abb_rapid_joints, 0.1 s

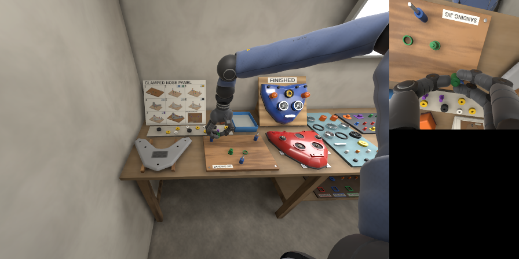R joints 120 43 -122 119 -70 14 74, 669 -240 94, 0 1 -100, 3 100 1, 5, tips 0 -17 159, 15 14 160, -15 9 159. Torso joints 622. Base. Camera 140 -20 598, 76 -13 -64, -17 -99 0
MoveAbsJ [120.5,42.8,-121.8,119.3,-70.3,13.8,74.5], vmax, fine, tool0;
g_MoveTo 5.4;
Set_thumb [0.0,-16.6,158.5];
Set_index [15.2,14.0,160.4];
Set_middle [-15.2,8.6,158.9];
Set_torso [622.2];
Set_base [0.0,0.0,0.0];

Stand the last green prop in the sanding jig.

MoveAbsJ [122.6,48.0,-123.4,122.3,-72.1,13.7,73.8], vmax, fine, tool0;
g_MoveTo 0.0;
Set_thumb [0.0,-14.0,157.5];
Set_index [15.2,10.1,158.5];
Set_middle [-15.2,7.4,158.4];
